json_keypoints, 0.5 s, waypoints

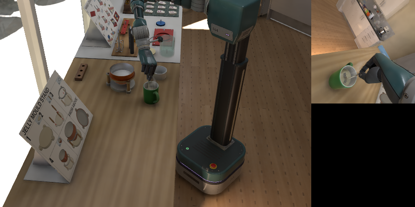R 487 -121 151, 24 9 -97, 30 94 16, 0, tips 15 41 124, 16 53 126, 6 45 62, -10 43 56, -22 42 51. Base. Camera 1513 923 1168, -56 -54 -63, -70 71 2
{"arm": {"points": [457.9, -131.8, 266.6, 483.9, -130.5, 149.1, 489.8, -111.6, 152.3], "thumb": [15.4, 41.4, 124.5], "index": [16.4, 52.8, 125.9], "middle": [6.3, 44.7, 62.4], "ring": [-10.0, 43.1, 55.8], "little": [-21.9, 42.0, 51.2]}, "base": [0.0, 0.0, 0.000]}

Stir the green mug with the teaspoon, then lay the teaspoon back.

{"arm": {"points": [439.6, -134.2, 267.1, 465.7, -133.0, 149.6, 471.7, -113.8, 152.9], "thumb": [18.8, 62.3, 115.6], "index": [21.3, 29.3, 115.1], "middle": [6.3, 44.8, 62.3], "ring": [-10.0, 43.3, 55.6], "little": [-21.5, 42.0, 51.3]}, "base": [-0.1, -0.1, 0.000]}
